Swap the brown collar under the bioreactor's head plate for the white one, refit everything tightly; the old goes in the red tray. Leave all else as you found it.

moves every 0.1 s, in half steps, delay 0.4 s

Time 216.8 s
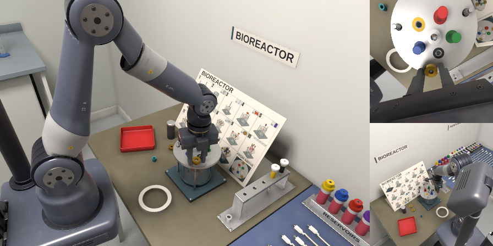C536 R513652412500600500599500517033e458533390

R500500498500610500500
R498500498500608500500
R498500498498608500500
R500498500498608500500
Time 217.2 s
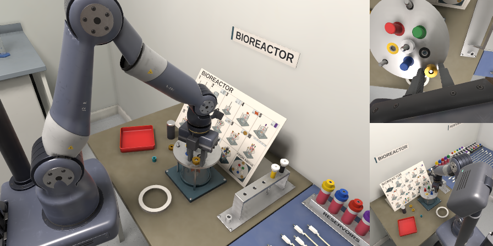C536 R513652412500600500580500440033e458533390

R500498500500608500500
R500500498500610500500
R500500498500608500500
R500500498500608500500
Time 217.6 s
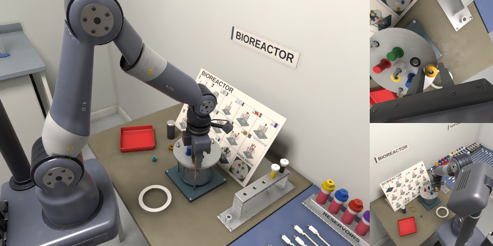C536 R513652412500600500511500401033e458533390

R498498500500610500500
R498498500500610500500
R500498498500610500500
R500500498498610500500
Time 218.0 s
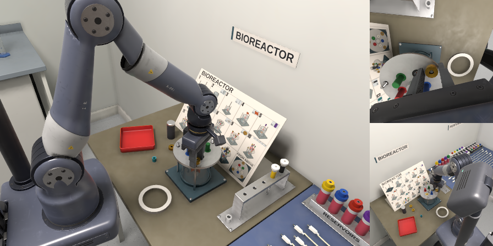C536 R513652412500600500428500431033e458534390

R500500498498608500500
R500500500500606500500
R498498498500608498500
R498498498498602500500
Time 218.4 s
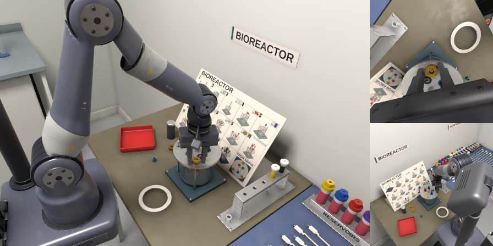C536 R513652412500600500400500496033e458533390

R500500500500562500500
R500500500500522500500
hold
R500498498500500500467
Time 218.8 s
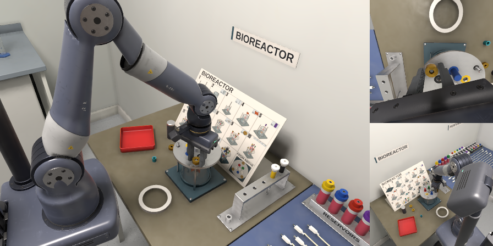C536 R513652412500600500428500569033e458533390

R500500498
hold
hold
hold
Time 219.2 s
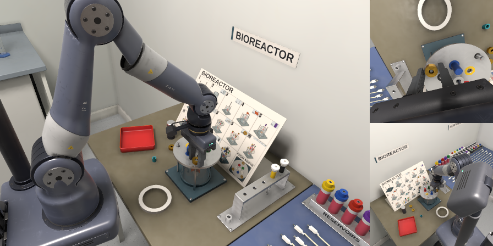C536 R513652412500600500442500582030e458533390

hold
R500500498500456500500
R500500498500414500500
R500500498502400500500
R500500498502398500500
R500500498502396500500
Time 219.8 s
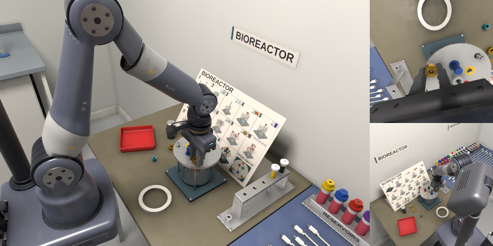C536 R513652412500600500442500582026e458533390

R500500498500396500500
R500500498500396500500
R500500498502396500500
R500500498502398500500
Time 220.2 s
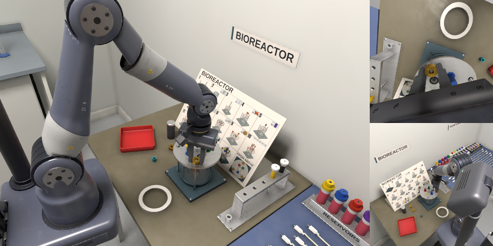C536 R513652412500600500403500526026e458533390

R500500498500398500500
R502500498500398500500
R502500498502398500500
R502500498502396500500
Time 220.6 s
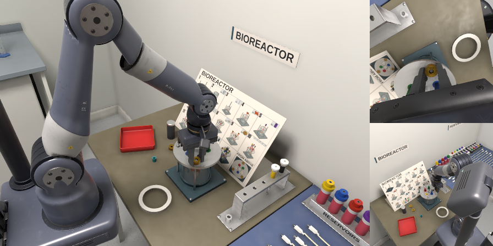C536 R513652412500600500418500442026e458533390

R502500498502396500500
R502500498502398500500
R502502498502398500500
R502502500502396500500
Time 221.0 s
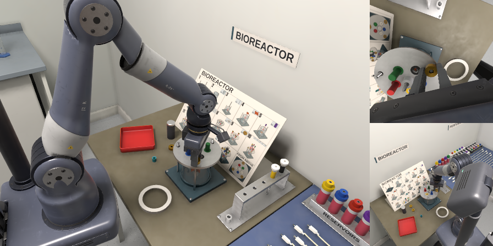C536 R513652412500600500482500402026e458533390

R500502500502398502500
R500502500502396502500
R500502500502396502500
R500502500500398500500
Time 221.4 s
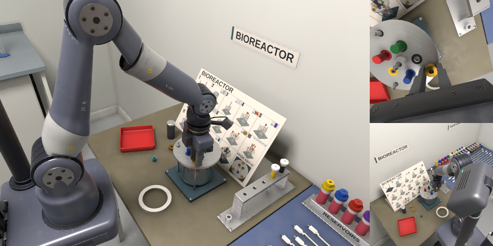C536 R513652412501600500547500412026e458533390

R500502500500396500500
R500502500502398502500
R500500500500404502500
R500498500500440500500
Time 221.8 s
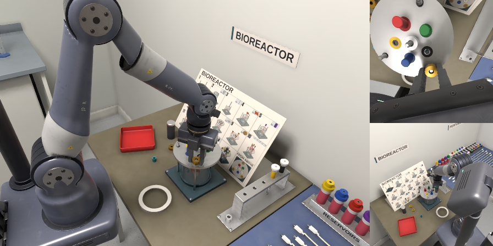C536 R513652412501600500598499479026e458533390

R500494500
hold
R500492500500500500500
hold
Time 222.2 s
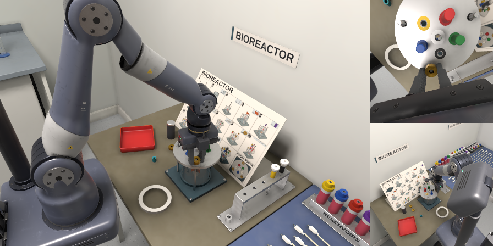C536 R513651412500600500587500548026e458533390

hold
R500492500500458500500
R500492500500414500500
R500494498500398500500
R500500498500398500500
R498500498502398502500
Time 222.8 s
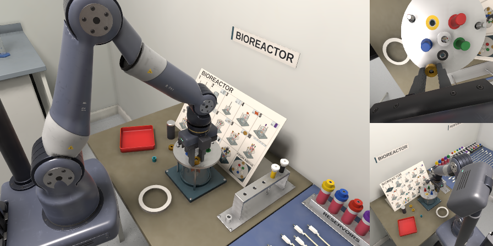C536 R513651412500600500586500552026e458533390

R498498498502402502500
R500500498500438500500
hold
R500500500500496500500
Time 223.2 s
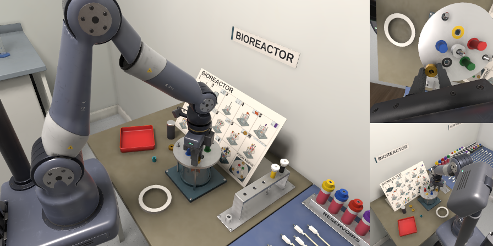C536 R513651412500600500524500597026e458533389

hold
R498498498
R498496498500504500500
R500478498500516500500
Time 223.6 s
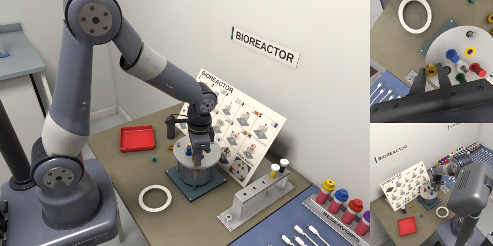C536 R513651412500600500487500599026e458533390

R502464496500534500500
R503470473500564500500
R506488451500590500500
R509502439500602500500
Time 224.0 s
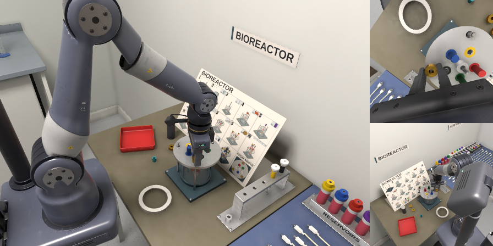C536 R513650412500600500489500599026e456533389

R511512436498602500500
R509524439498602500500
R509532441498602500500
R508540447498602500500
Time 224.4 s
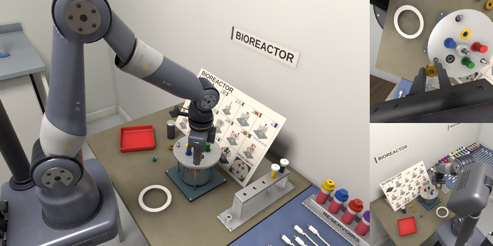C536 R514645405500600501541499591026e454531385

R507548455498602500500
R504554463498602500500
R503558472500600500500
R502562480500602498500
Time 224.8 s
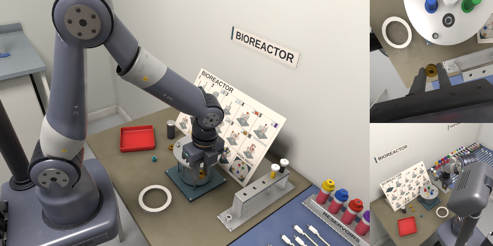C536 R517651392500600500593500536026e459533382

R502564486498598500500
R499570490498584500500
R500576496500564500500
R498574498500538500500
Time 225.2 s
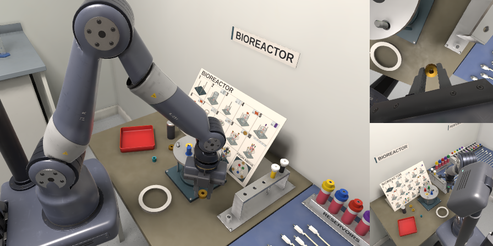C536 R518664384500600501592500462026e469538380

R500564498
R498544500
R498524500
R500508500
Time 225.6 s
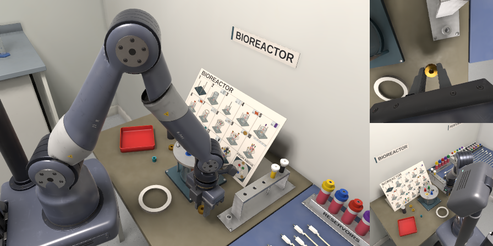C536 R518678383500600500560500420026e479544380

hold
hold
hold
R500500498500500500514
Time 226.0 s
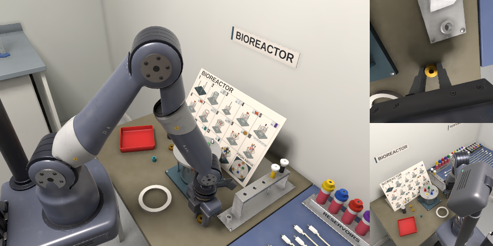C536 R518688383500600500555500417026e487551381

hold
hold
R498498500
hold
hold
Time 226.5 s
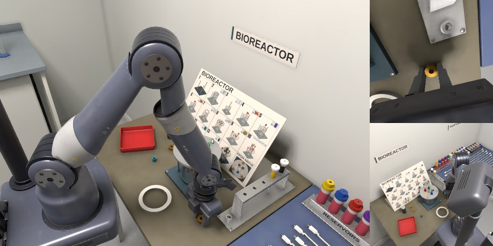C536 R518688383500600500555500417032e487551380

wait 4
R498498500
hold
hold
hold
R500472500
R500442500
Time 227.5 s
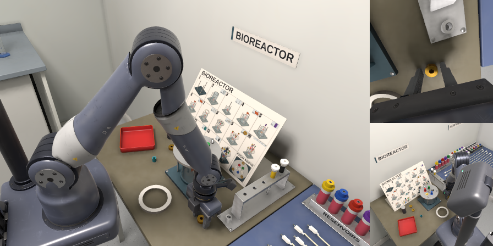C536 R518688383500600500555500417040e487551381

R498418500
R498408500500500500497
R499402510
R499404524
R497412543
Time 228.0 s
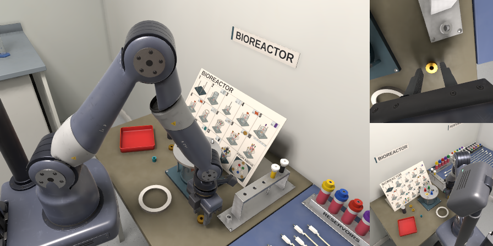C536 R518682383500600500555500417040e483547380

R496420555
R496432569
R495444577
R494456585
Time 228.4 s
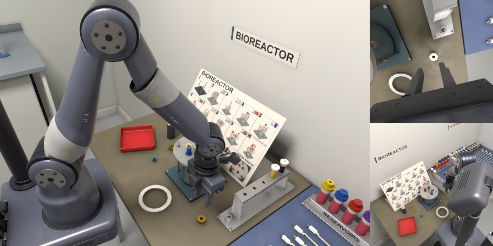C536 R517659387500600500555500417037e463534381

R493464593
R493478595
R495490593
R495502577
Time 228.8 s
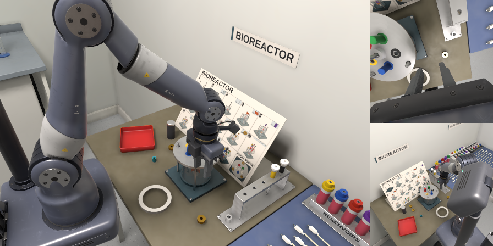C536 R517645402500600500555500417037e454531386

R494508557
R497508528
hold
hold
